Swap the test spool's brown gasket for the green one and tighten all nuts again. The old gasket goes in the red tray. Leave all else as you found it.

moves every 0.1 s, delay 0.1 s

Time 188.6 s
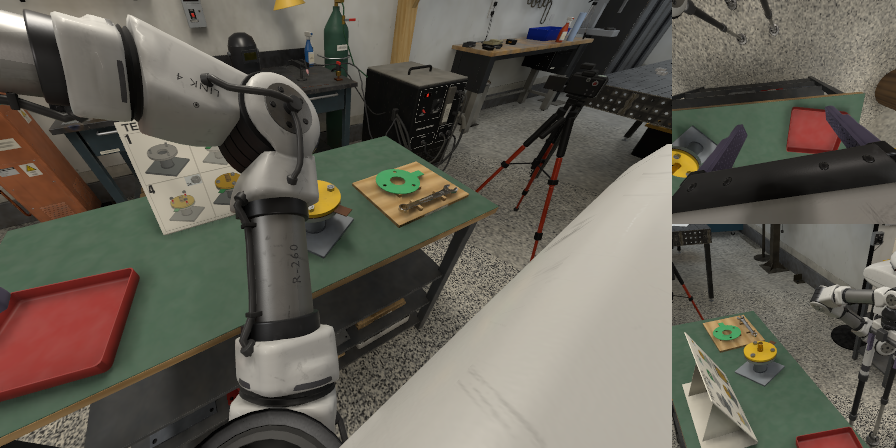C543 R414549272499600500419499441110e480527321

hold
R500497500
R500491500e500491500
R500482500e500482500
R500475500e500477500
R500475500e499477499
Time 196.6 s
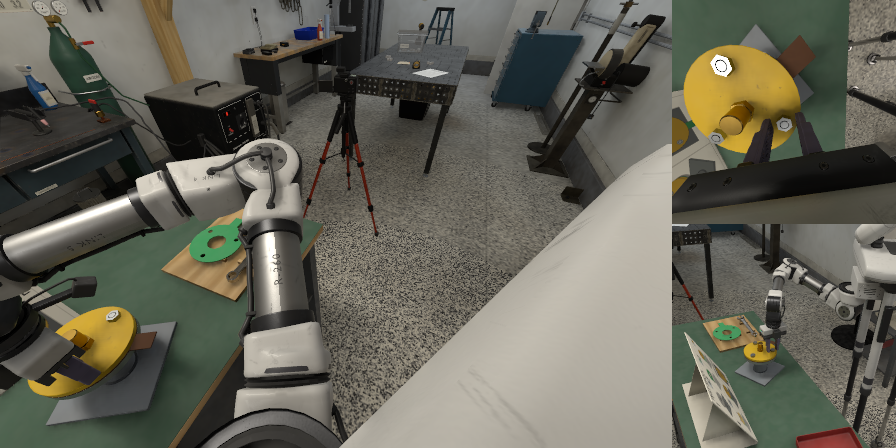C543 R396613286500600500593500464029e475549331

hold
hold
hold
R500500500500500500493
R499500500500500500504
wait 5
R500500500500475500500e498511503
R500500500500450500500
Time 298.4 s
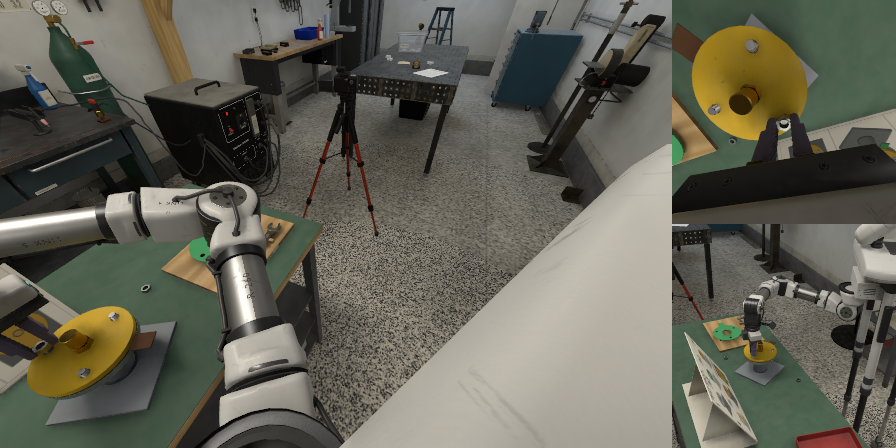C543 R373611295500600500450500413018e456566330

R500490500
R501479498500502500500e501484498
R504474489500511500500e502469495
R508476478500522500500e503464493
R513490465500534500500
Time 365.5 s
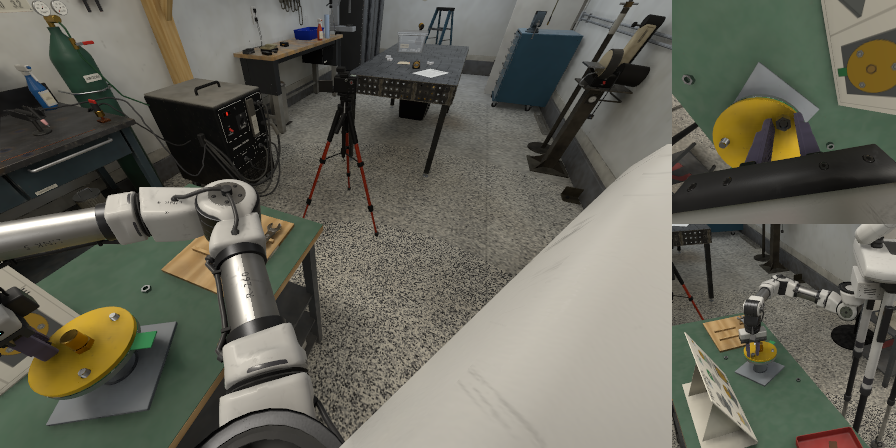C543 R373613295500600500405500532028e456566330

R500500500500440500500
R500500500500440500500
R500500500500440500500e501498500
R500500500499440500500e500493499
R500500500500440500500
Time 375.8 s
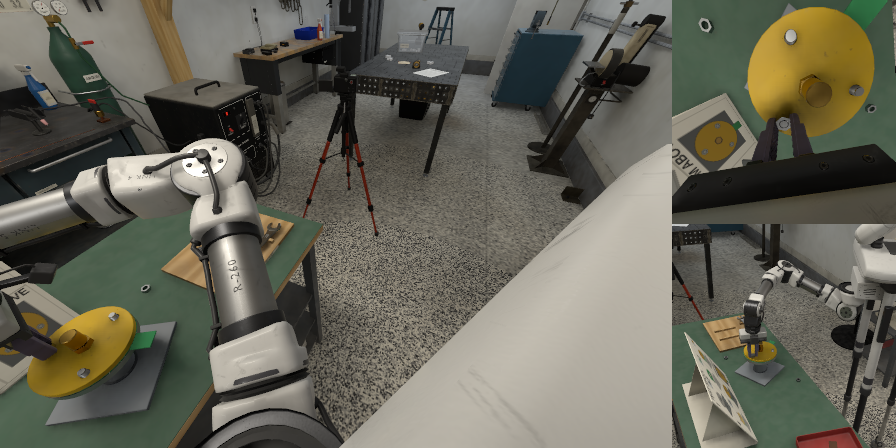C543 R373613295500600500582500443021e458547326

hold
hold
hold
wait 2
R501492500
R501482501
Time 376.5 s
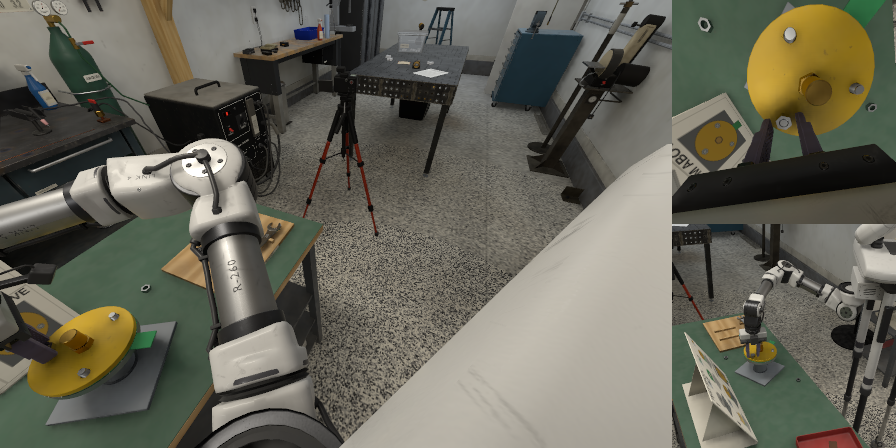C543 R373612294500600500582500443032e458546326

R500471503500496500500e503492498
R500467507500490500503
R501477519500476500500
R501492530500461500500
R501505536500454500500
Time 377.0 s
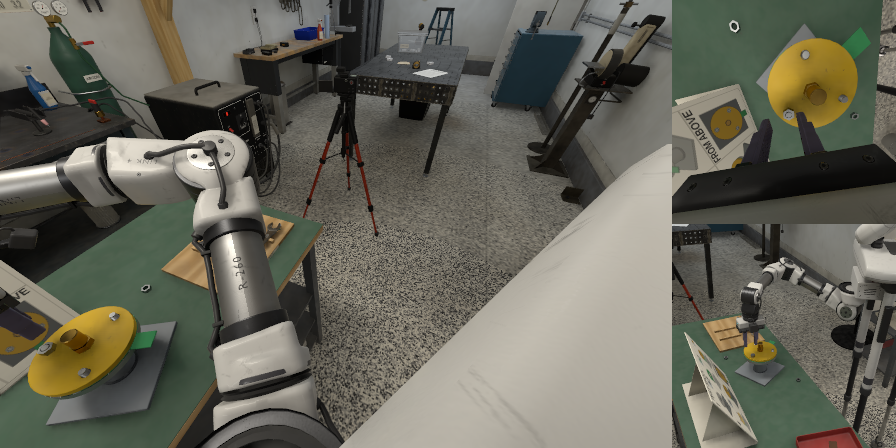C543 R374600302500600500596500473035e461546327

R501511537500452500500
R501513536500452500500
R501514537500452500500
R502520537500453500500
R501527536500453501500
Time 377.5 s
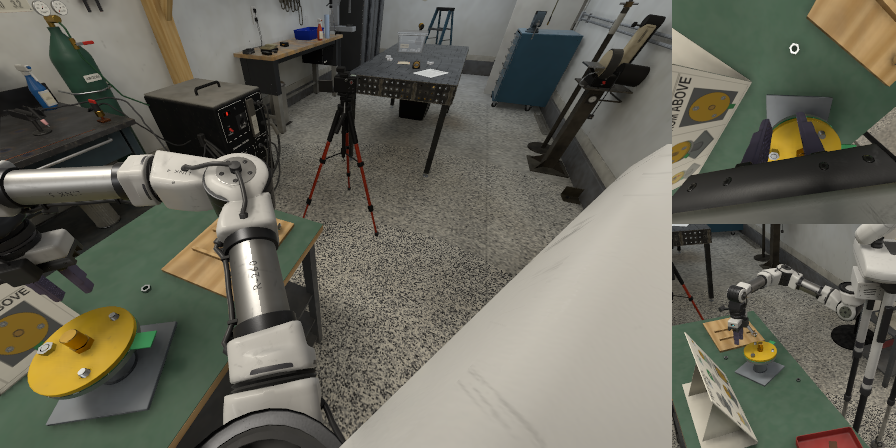C543 R374609323500600500578500562035e464556331

R501535535500454501500
R501539534500455501500
R501538532500458500500
R501533528501463500500
R501526521501471501500
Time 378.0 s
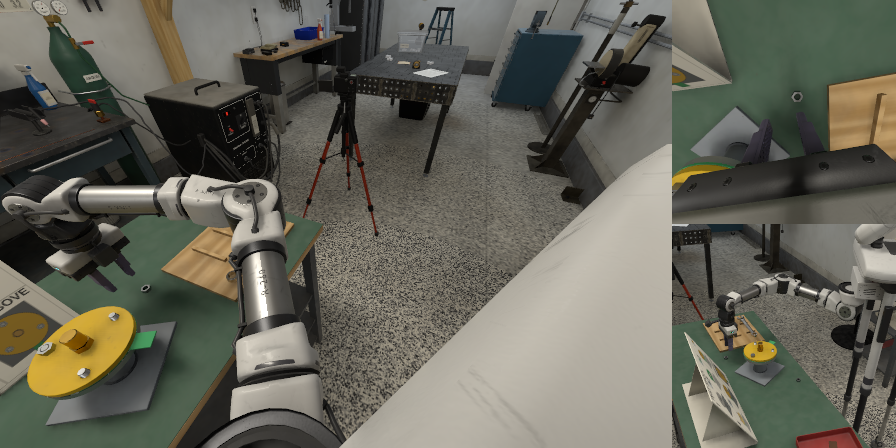C543 R375628340500600500515500599035e465569333

R501519516500479501500
R500510509500489500500
hold
R500500499
hold
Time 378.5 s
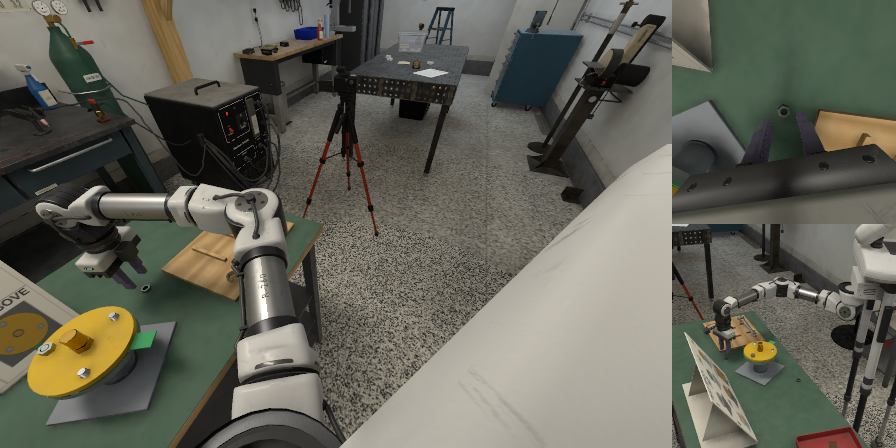C543 R375631343500600500501500600035e465572334

hold
hold
hold
R500509500
R500518501500501500500
R500521501
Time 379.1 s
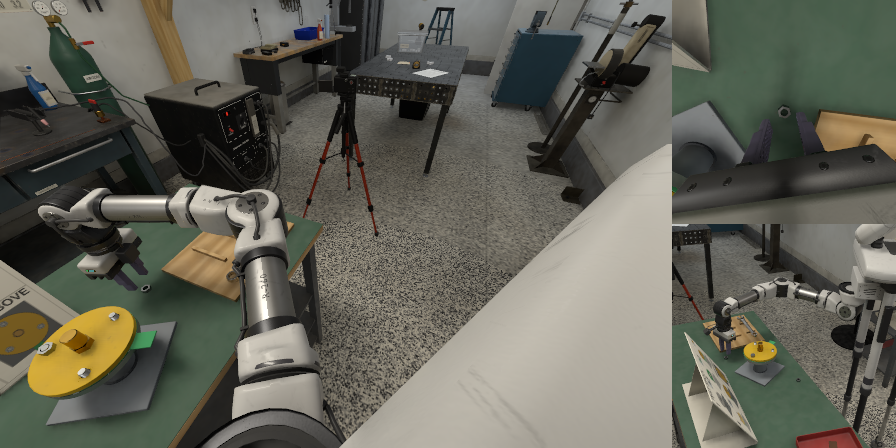C543 R375636343500600500502500600035e465574334

R499517500
R500514500
R500511500
R500507500
hold
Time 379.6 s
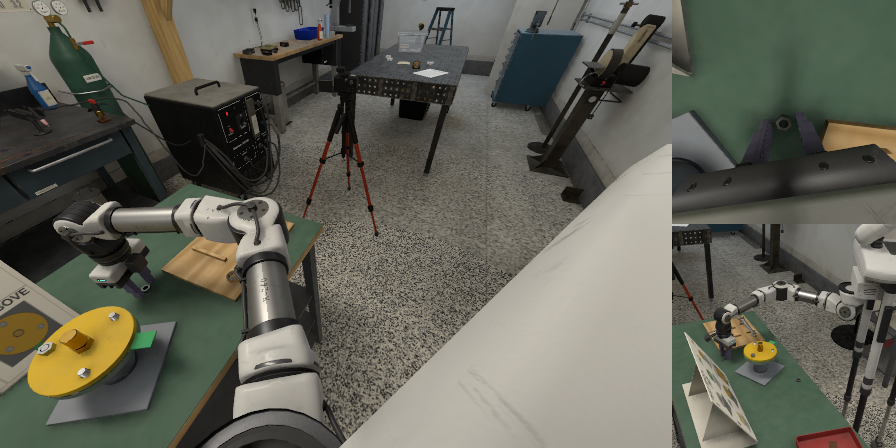C543 R375642343500600500502500600035e465577334

hold
R500499500500500501479
hold
R500500500500500500500
hold
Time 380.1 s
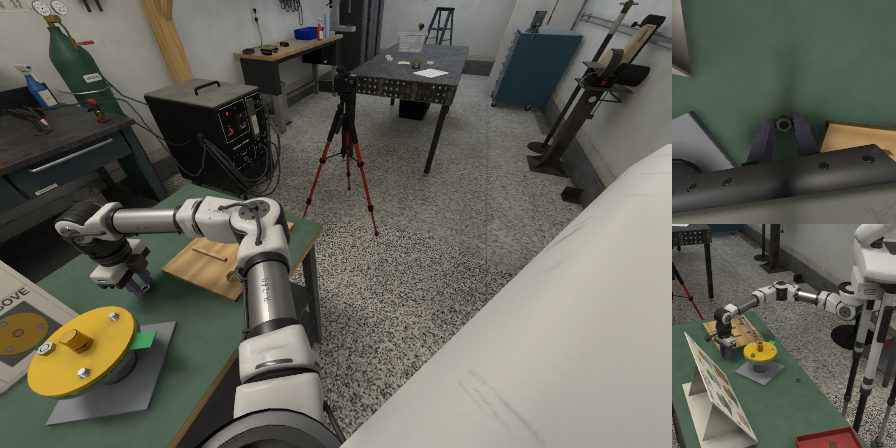C543 R375642343500600500502500600018e465577334

hold
hold
R500500500500500500493
R500500500500500500504
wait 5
R500489500
R501477499500498500500
R504465494500487500500
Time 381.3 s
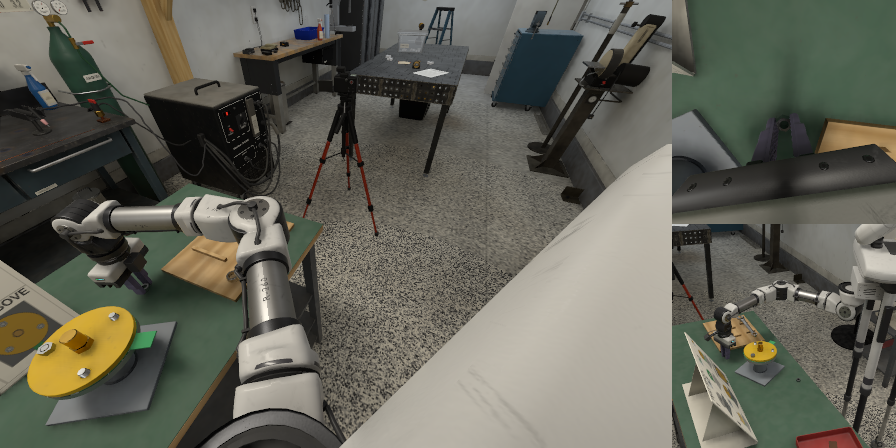C543 R375637343500600500501500600018e465575334

R508459486500474500500
R511459479500461500500
R514462475500452500500
R514464473499448500500e512488501
R514465473499448499500e510489500
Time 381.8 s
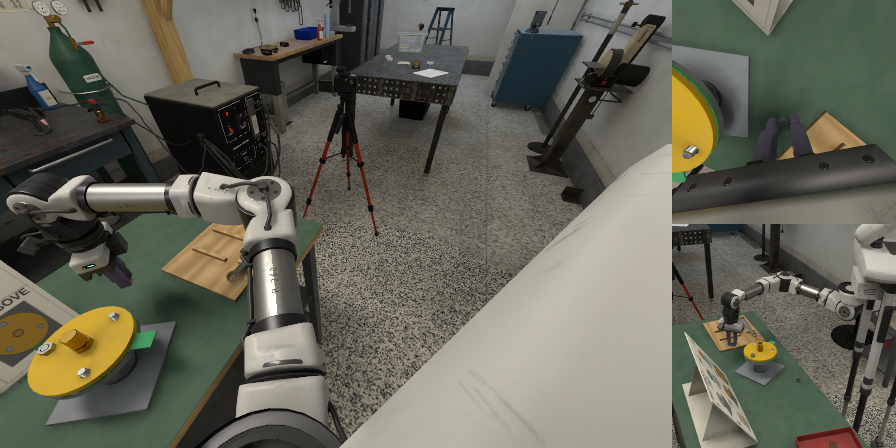C543 R381615331499600500428499570018e472565334

R515469473500448499500e509490500
R515472473500448500500e508492500
R515478473499448500500e508492500
R514484473499448500500e508484498
R513488474500451499500
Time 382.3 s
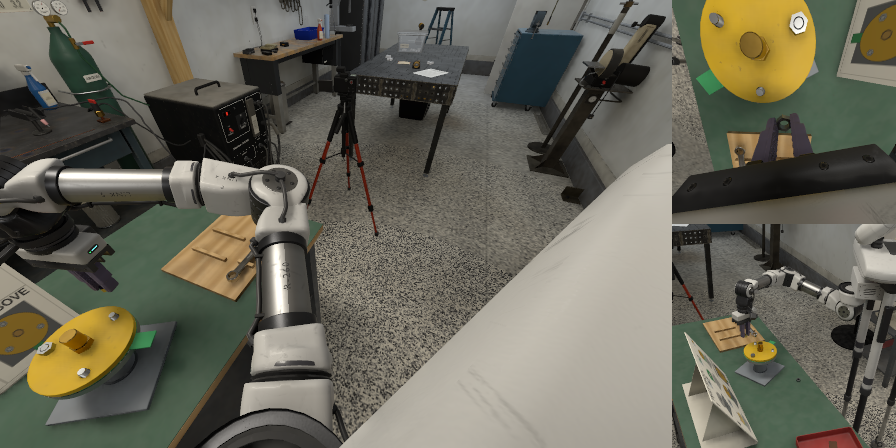C543 R388603318499600500400499491018e477559334

R512490477500456500500
R509498483499467500500
R506505490499479500500
R502505495500490499500
hold
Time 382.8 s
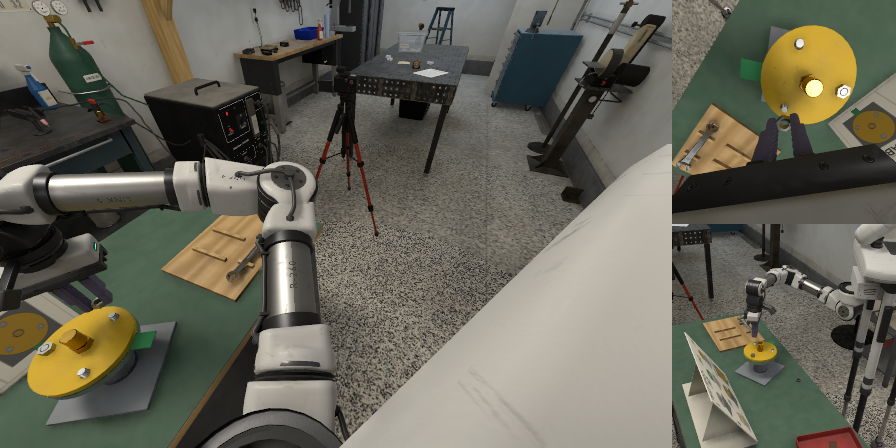C543 R392602310500600500418500442018e478560335

R500500500500500500500
hold
hold
hold
hold
R500510499
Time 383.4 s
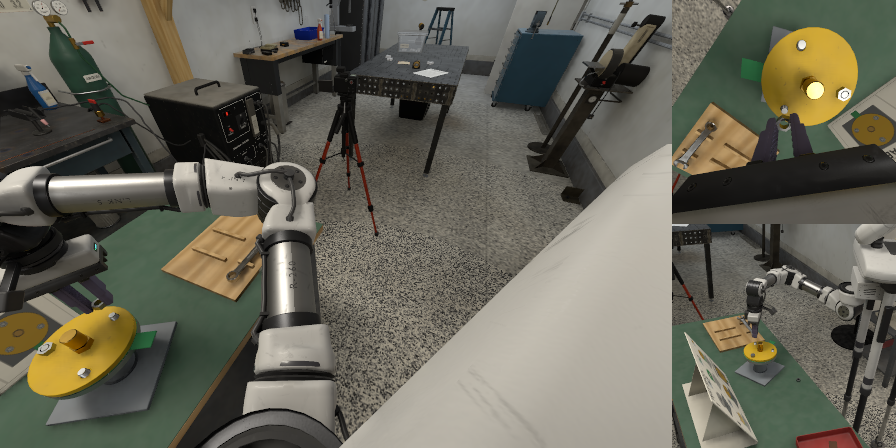C543 R393602310500600500418500443018e478560335

R500519499
R500520500
R500515500
R500510500
R500507500
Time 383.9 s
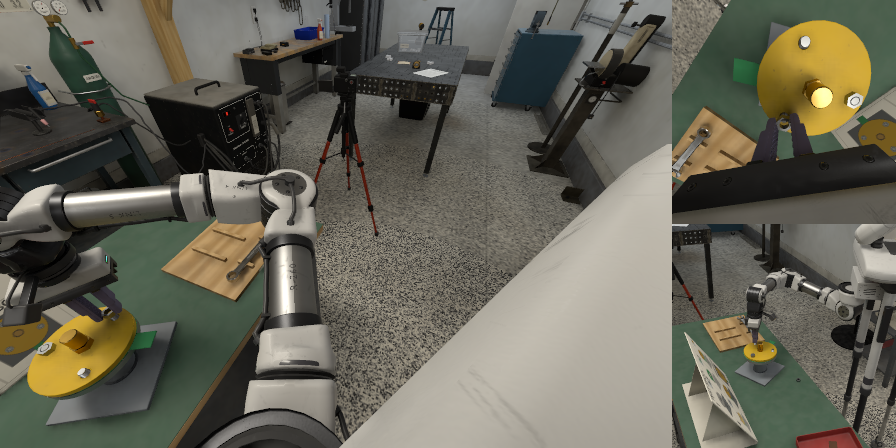C543 R392611310500600500418500443018e479564335

R500504500
hold
hold
R500501501500525500500
R500501501500550500500
R500501501500560500500
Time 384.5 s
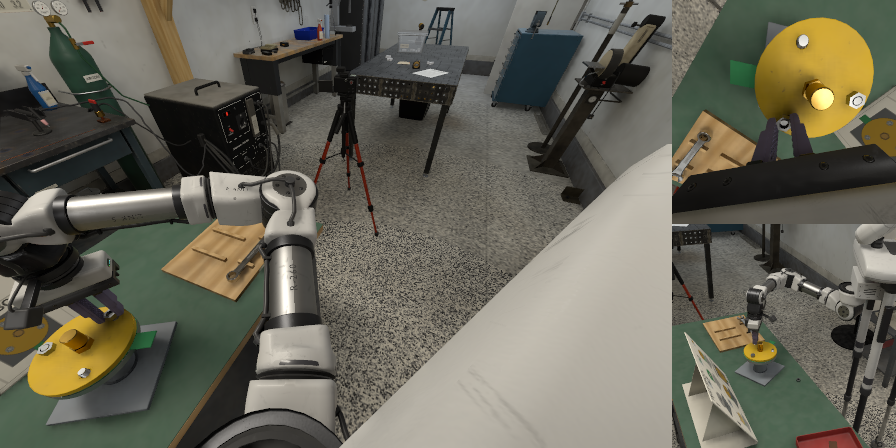C543 R392611310500600500407500463018e479563335

R500501501501561500500
R500501501501562499500
R500501501500562500500
R500501501500562500500
R501501501500562499500
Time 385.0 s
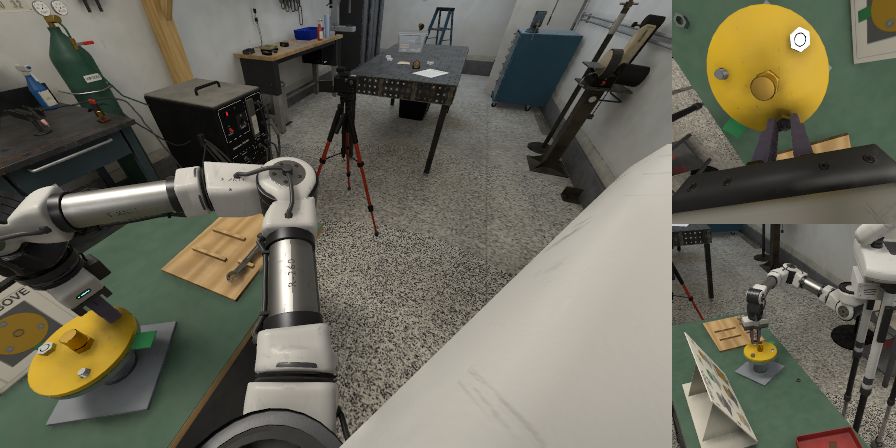C543 R392611310499600500425500566018e480556334

R501501500500562499500
R501501500500562499500
R501501500500561499500
R501501500500561499500e499491497
R501501500500562499500e499503501
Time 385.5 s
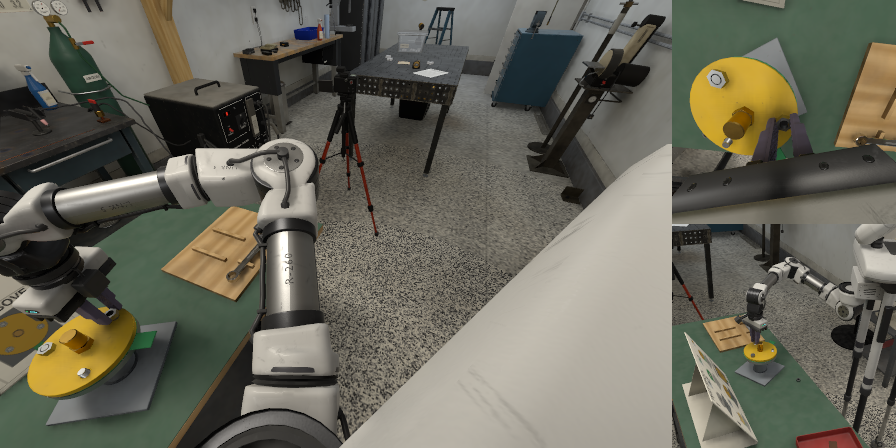C543 R392611310499600500527500596018e481548332

R501501500500562499500
R501501499500561499500e499501500
R501501499500561499500e499501500
R500501499500561499500e499497499
R500501499500561499500e499502501
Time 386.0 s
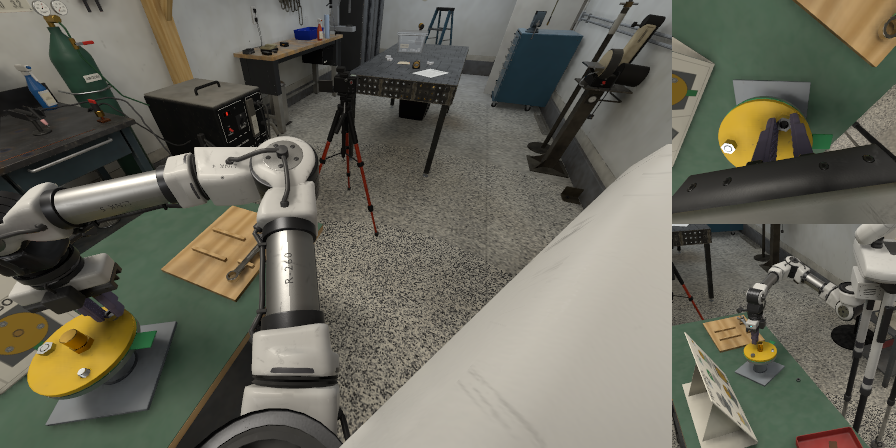C543 R392611310499600500598501518018e481548331

R500501499500561499500
R500501499500557500511e500492497
R500501499500536500500
R500500499499514500500
hold
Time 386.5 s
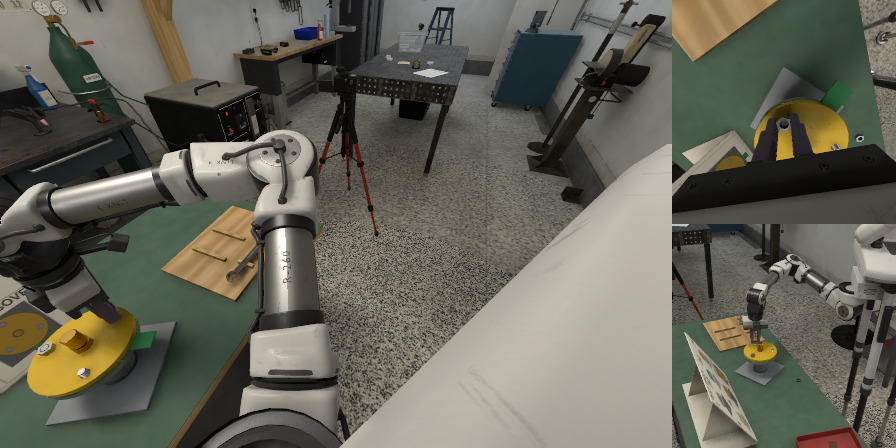C543 R393611310500600501577501436018e481546331

hold
hold
hold
hold
R500500500500476500500
R500501500500452500500
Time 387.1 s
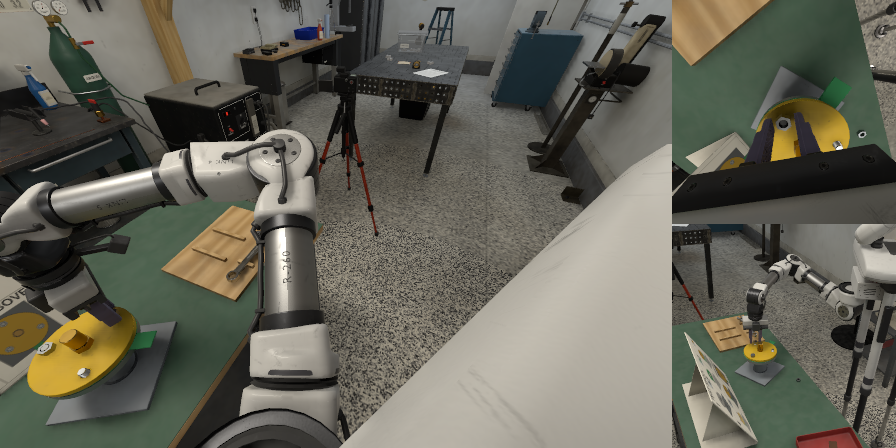C543 R393611310500600500584500446029e481547331

R500501500500441500500
R499500501500440500500
R500500500500440500500
R500500500500440500500
R500500500500440500500
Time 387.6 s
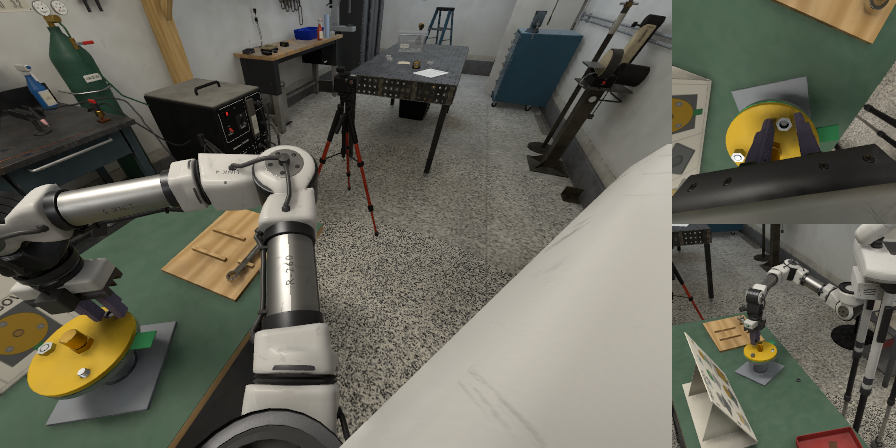C543 R393612310500600500592500539029e480555334

R500500500500440500500
R500500500500440501500
R500500500500440501500
R500500501500440500500e499515503
R500500500500440500500
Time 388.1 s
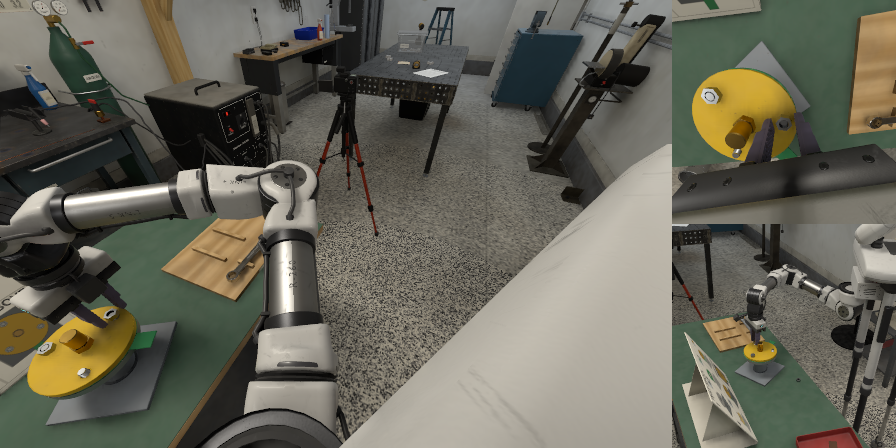C543 R392611310500600500497500600029e479562335

R500501500500440500500
R500500500500440500500
R500500500500440500500
R500500500500441500500
R500500500500441500500e500494499
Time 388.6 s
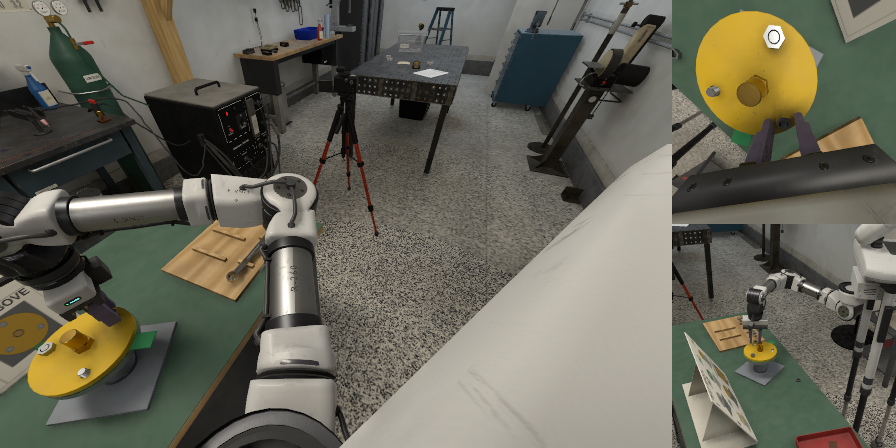C543 R392612310500600500415499553029e479567336

R500500500500440500500
R500500500500440500500
R500501500500440500500
R500500500500440500500e500500500
R500500500500440499500e501490499
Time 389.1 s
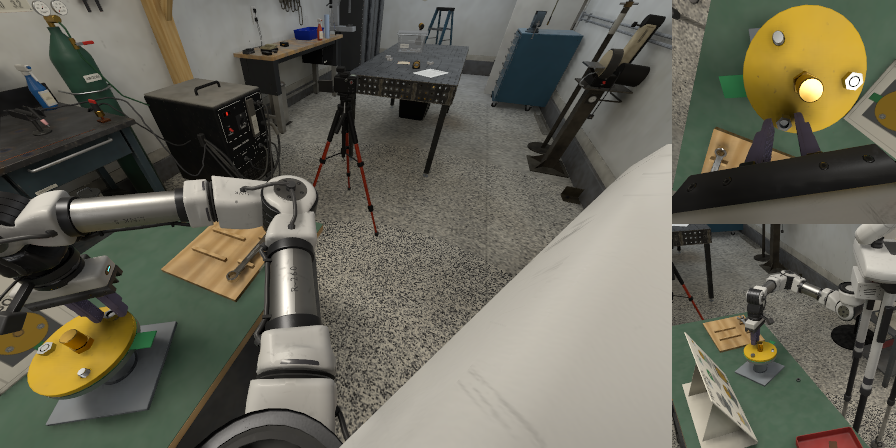C543 R392612310499600500414500449029e479567336

R500500500500440500500
R500500500500444500487
R500500500500465500500
R500500500500487500500
hold
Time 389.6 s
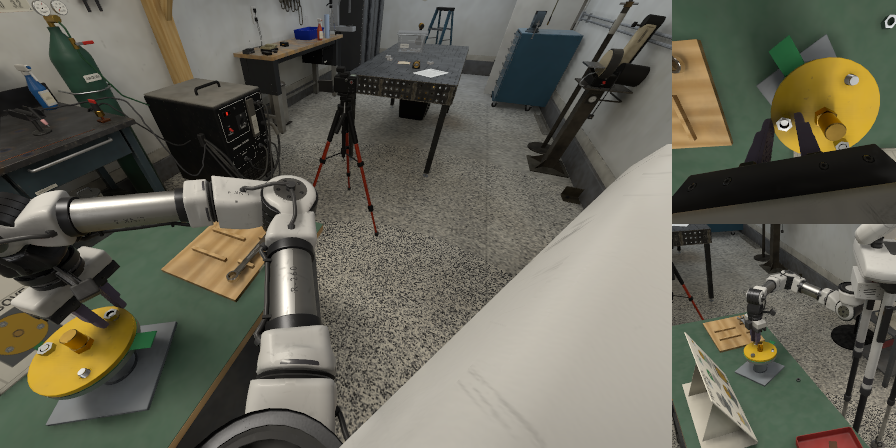C543 R392612310500600500482500402029e478567336

hold
R500500500500500500500
hold
R500500500500500500497
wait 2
R500500500500524500500
R500500500500549500500
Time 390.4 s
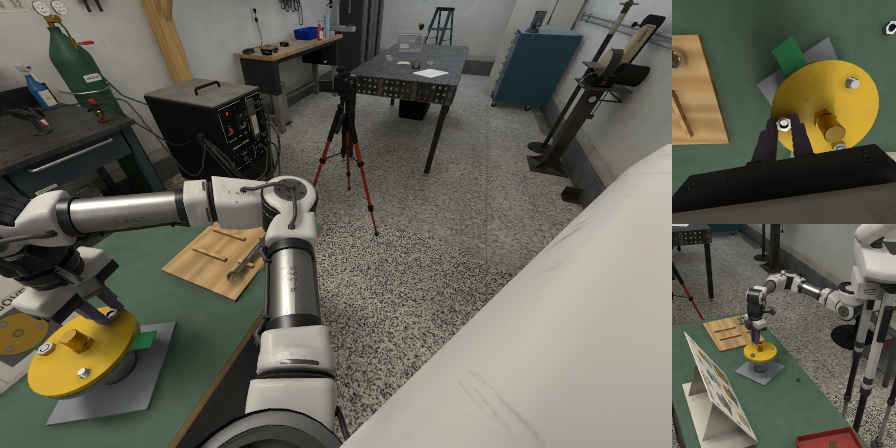C543 R392612310500600500461500408018e479567336

R500500500500560500500
R500500500500561500500
R500500500500562500500
R500500500500561500500
R500500500500561499500
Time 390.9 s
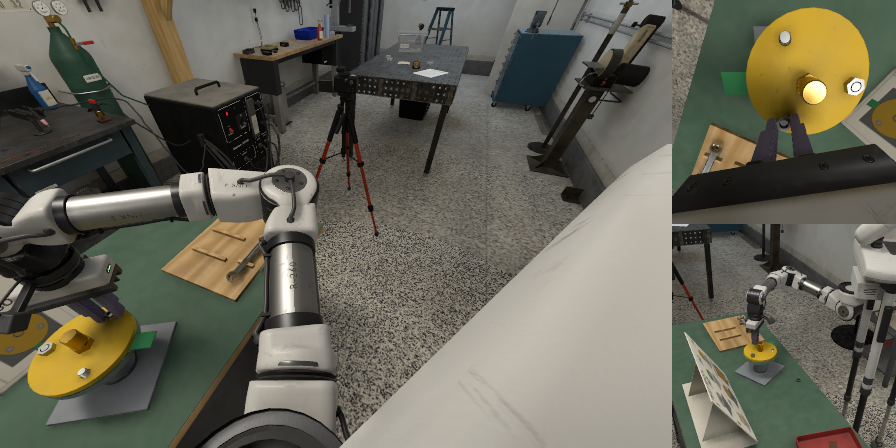C543 R392612310499600500401500484018e480560335

R500500500500561499500
R500500500500561500500
R500500500500561500500
R500500500500561500500
R500500500501561500500
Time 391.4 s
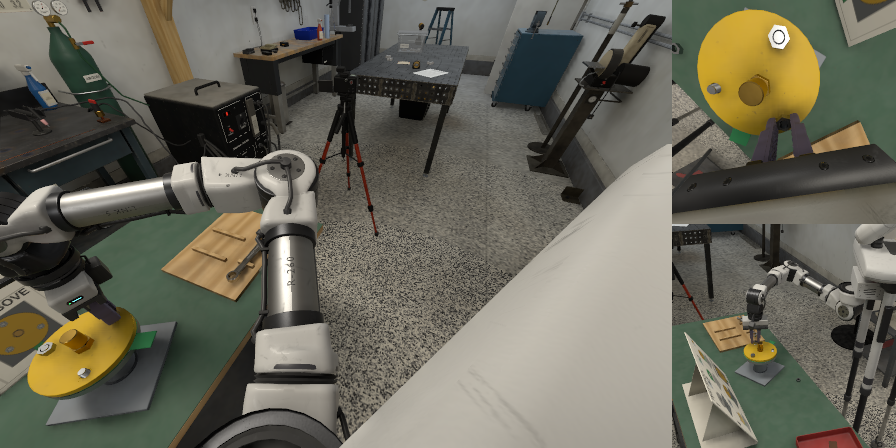C543 R392612310500600500442500581018e480553333

R500500500501561499500
R500500500500561499500e500485495
R500500500500561500500e500500500
R500500500500561500500e500502501
R500500499500561500500e500500500
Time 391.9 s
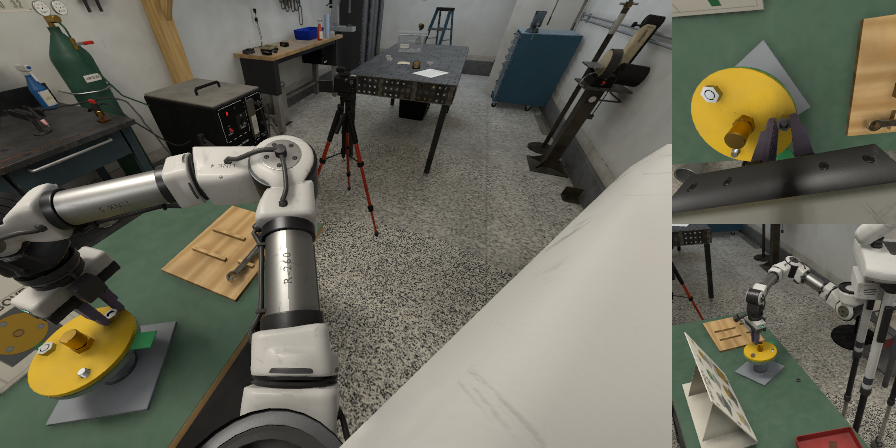C543 R392612310500600500556500583018e481549332

R500500499501561500500e500501500
R500500499500561500500e500498499
R500500499500561500500e499504501
R500500499500561499500
R500500499500561500500e499503501
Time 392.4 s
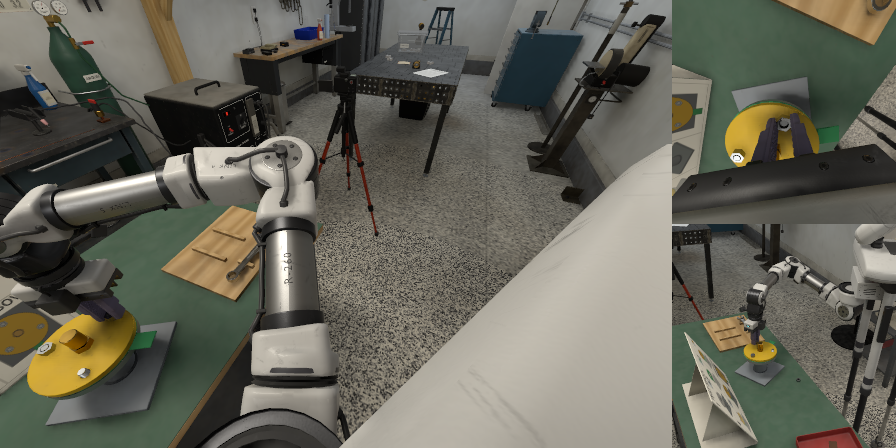C543 R392612310500600500600500497018e480548332

R500500499500562500500e500502501
R500500499500557500510
R500500499500536500500
R500500499500514500500
hold
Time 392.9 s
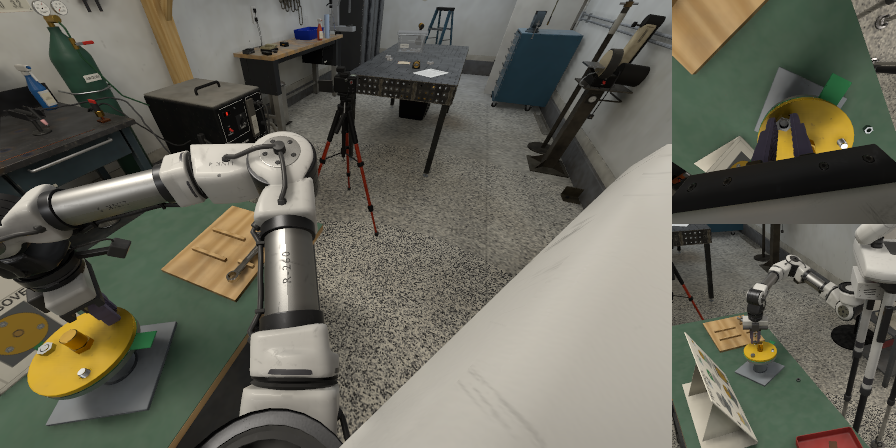C543 R392612310500600501569501428028e481546331

hold
hold
R500500501499476500500e500511504
R500500501499451500500
R500500501500441500500
R500500500500440500500
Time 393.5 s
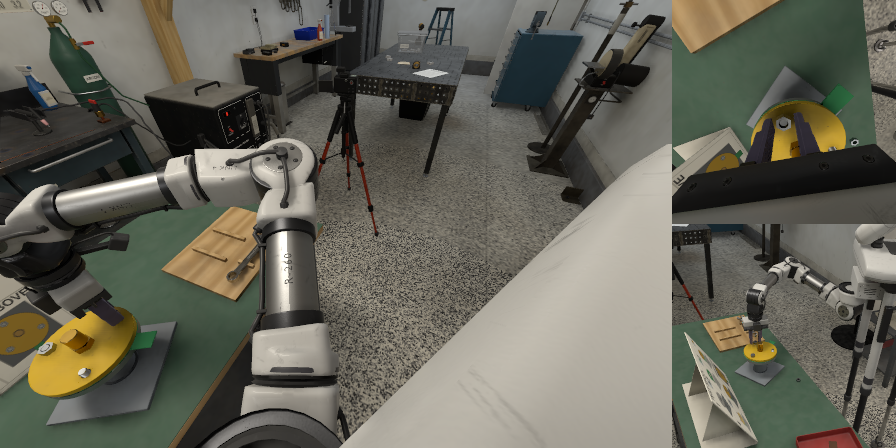C543 R393612310500600500594500465028e480552333

R500500499500440500500
R500500500500440500500
R500500500500440500500
R500500500500440501500e498516503
R500500500500440501500
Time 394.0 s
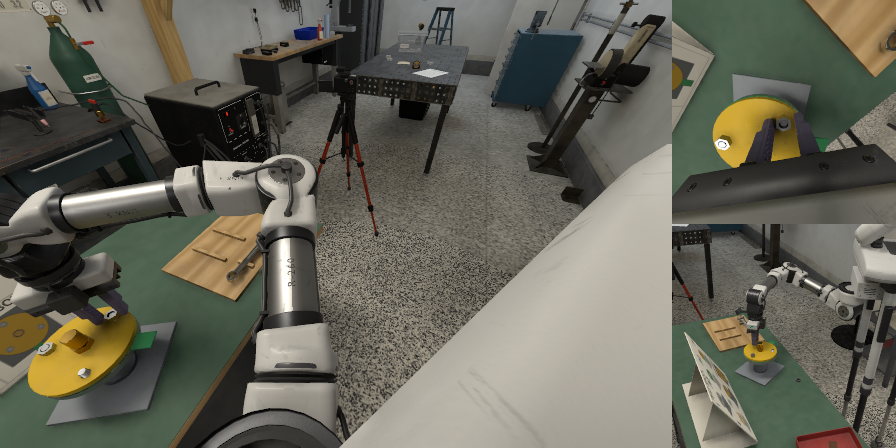C543 R392612310500600500574500567028e480559335

R500500500500440500500
R500500500500440500500
R500500500500441500500
R500500500500441500500
R500500500500440500500
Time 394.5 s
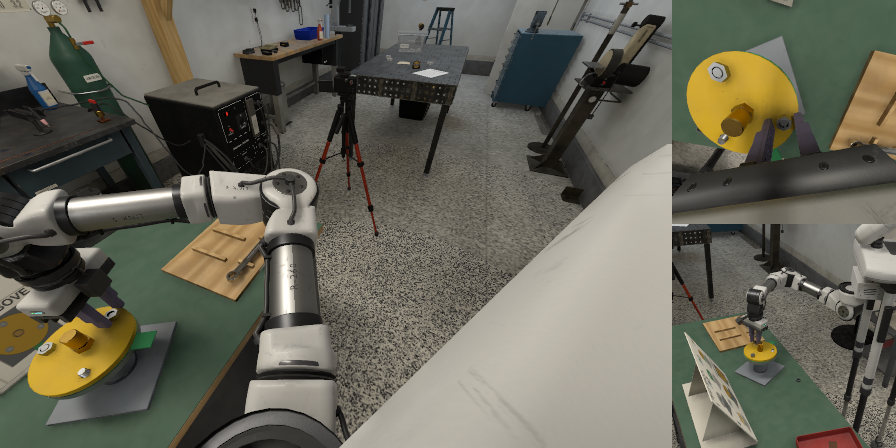C543 R393612310500600500475500597028e479565335

R500500500500440500500
R500500500500440500500e501498500
R500500500500440500500
R500500500500440500500
R500501500500440500500
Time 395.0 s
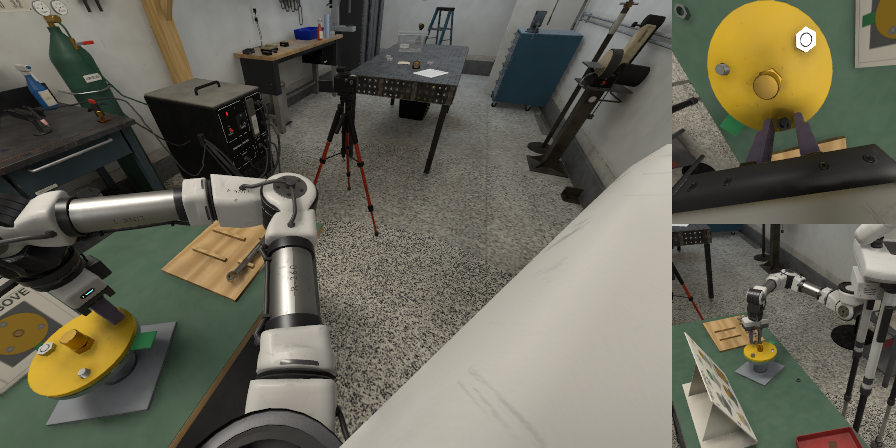C543 R393612310500600500403499522028e479567336

R500500501500440500500
R500500500500440499500e501491499
R500500500500441499500
R500499500500441500500
R500500500499444500488
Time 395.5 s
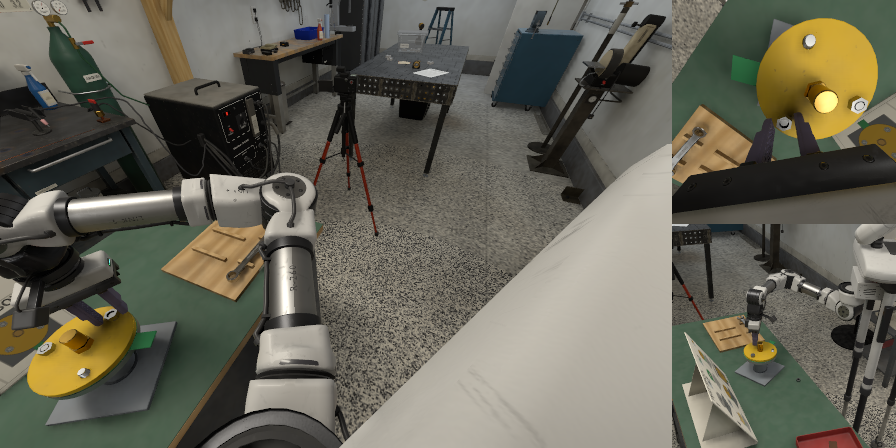C543 R392612310500600500443500418028e478567336

R500500500500464500500
R500500500500486500500
hold
hold
hold
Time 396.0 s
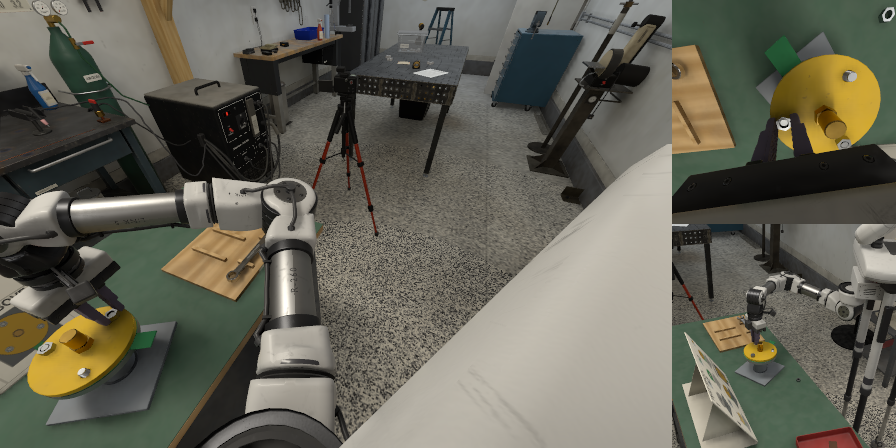C543 R392612310500600500473500404018e478568336

hold
R500500500500500500497
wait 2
R500500500500525500500
R500500500500550500500
R500500500500560500500
R500500500500561500500
R500500500500561500500
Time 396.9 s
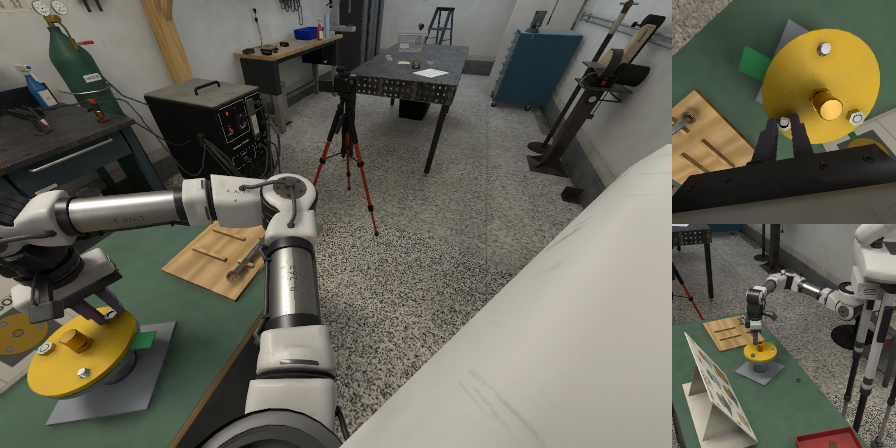C543 R392612310500600500419500442018e479564335

R500500500500561500500
R500500500500561500500
R500500500500561500500
R500500500500561499500
R500500500500561499500
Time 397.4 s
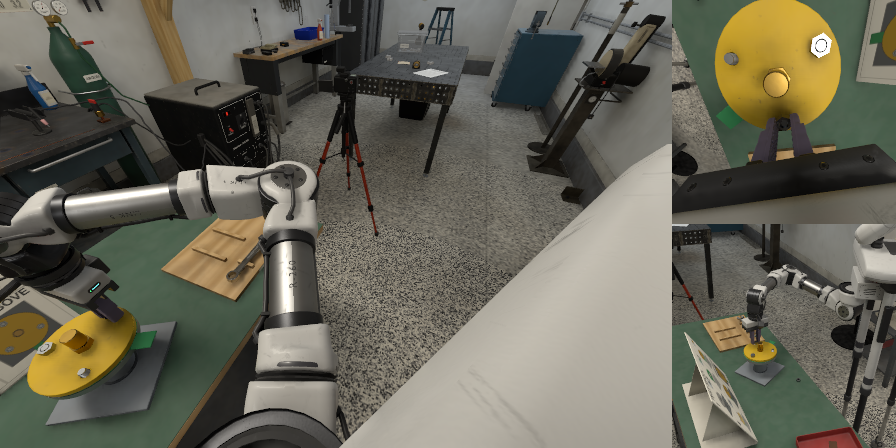C543 R392612310500600500412500547018e480557334

R500500500501561500500
R500500500501561500500
R500500500500561500500
R500500499500561500500
R500500499500561500500e500491497
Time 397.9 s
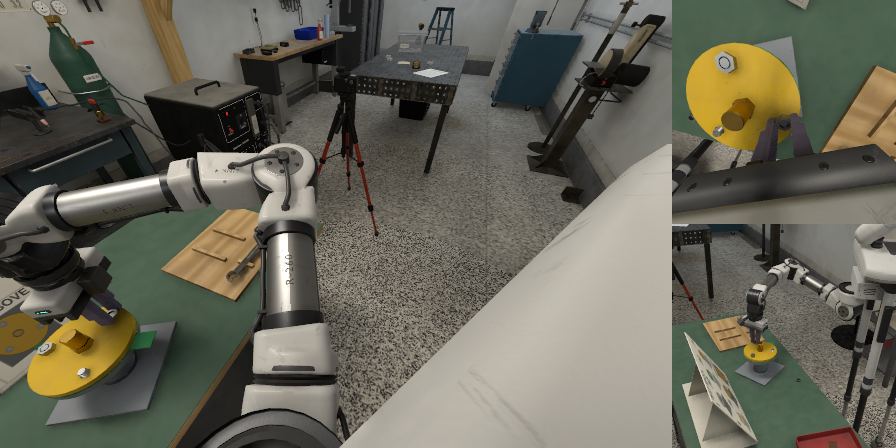C543 R392612310500600500504500600018e481549332

R500500499500561499500e498500500
R500500499500561499500
R500500499500561500500e500502501
R500500499501561500500e500503501
R500500499500561500500e500500500
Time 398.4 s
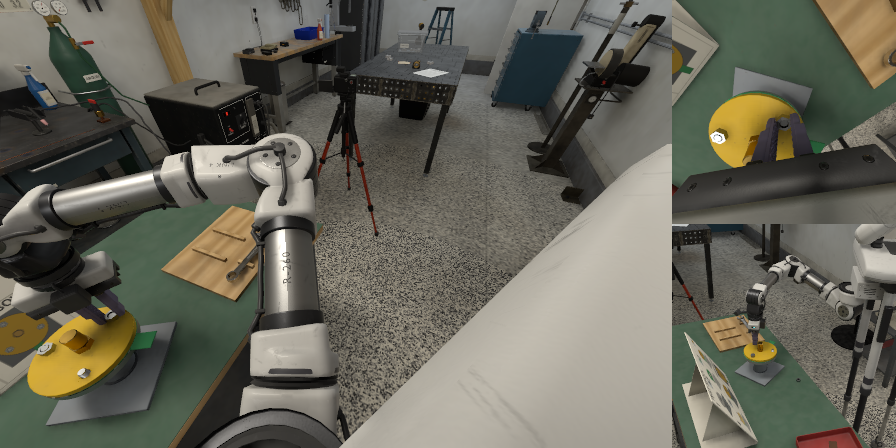C543 R392612310500600500595500531018e481549332

R500500499500561500500e501503501
R500500499500561500500
R500500499500561500500
R500500499500557500510e499486495
R500500499500537500500
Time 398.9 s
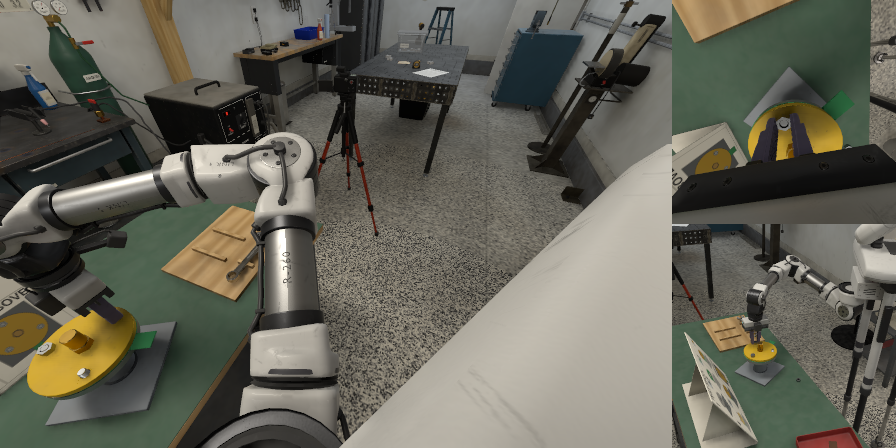C543 R392612310500600501577501437018e481545330

hold
R500500499499502500500
hold
hold
hold
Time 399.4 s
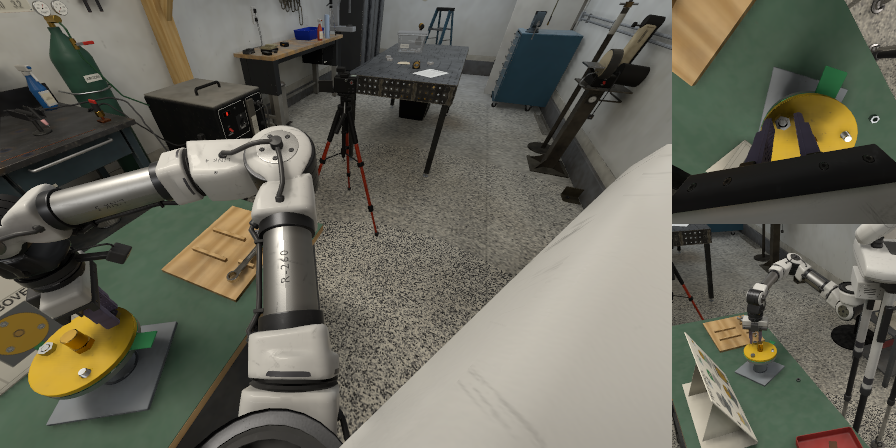C543 R392612310500600500562500421028e481544330

hold
hold
R500500500500476500500
R500501500500452500500
R500501500500441500500
R500500501500440500500
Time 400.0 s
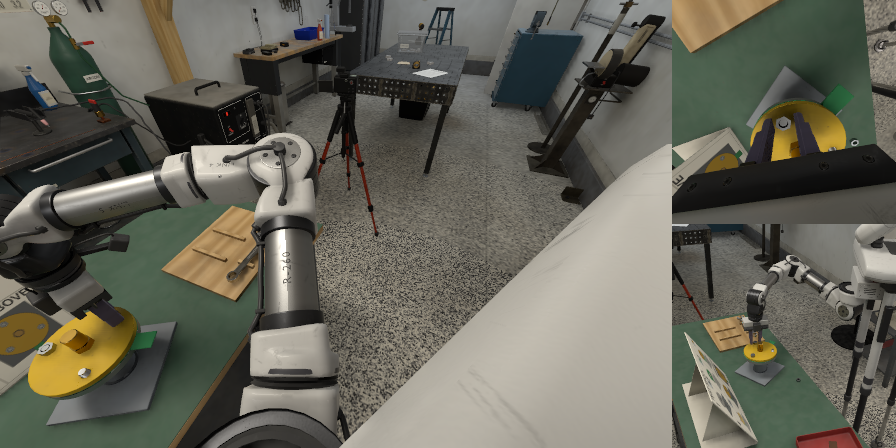C543 R393613310500600500597500476028e480549332

R500500500500440500500
R500500500500440500500
R500500500500440500500
R499500500500440501500
R500500500500440500500
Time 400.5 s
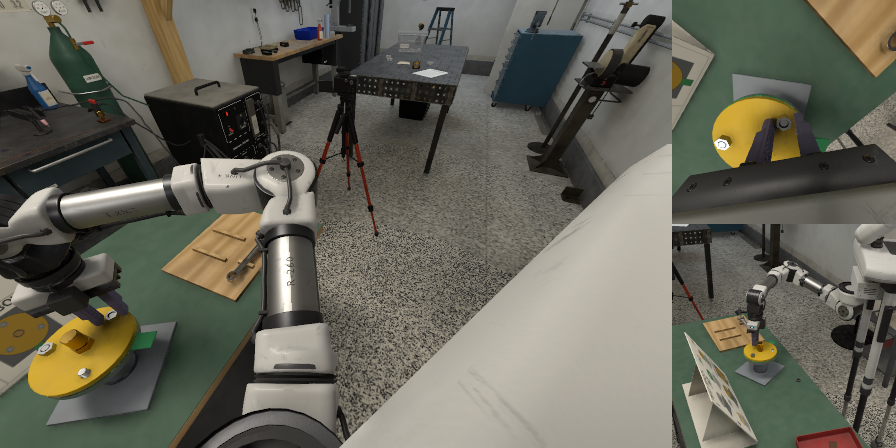C543 R392613310500600500574500567028e480556334

R500500500500440500500e498516503
R500500500500440500500
R500500500499440500500
R500500500500440500500
R500500500500441500500
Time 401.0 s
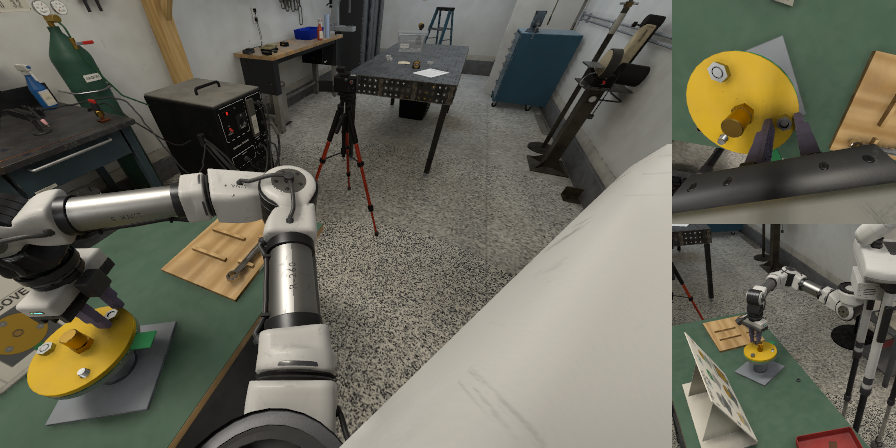C543 R392612310500600500474500597028e479563335

R500500500500441500500
R500500500499440500500
R500500500500440500500
R500500500500440500500e500499500
R500500500500440500500e503494500
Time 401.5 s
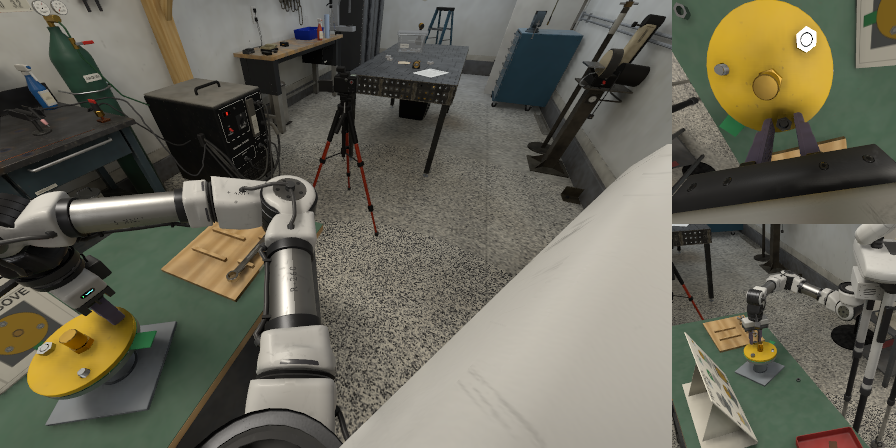C543 R392612310500600500402500522028e478567336

R500500500500440500500
R500500500500440500500
R500500500499440500500
R500500500499440500500e502497500
R500500500500444500488e502490499
